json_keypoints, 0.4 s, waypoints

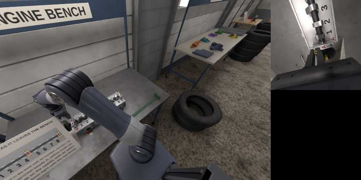R 525 276 181, 0 0 -100, -100 1 0, 9. Base. Head -40 48. Camera 1 104 778, 51 -43 -74, -65 -76 0
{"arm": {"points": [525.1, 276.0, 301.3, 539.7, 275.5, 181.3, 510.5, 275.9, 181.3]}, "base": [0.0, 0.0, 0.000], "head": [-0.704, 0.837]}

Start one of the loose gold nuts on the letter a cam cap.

{"arm": {"points": [523.5, 275.7, 295.5, 533.5, 275.3, 175.5, 513.3, 275.6, 175.5]}, "head": [-0.701, 0.837]}
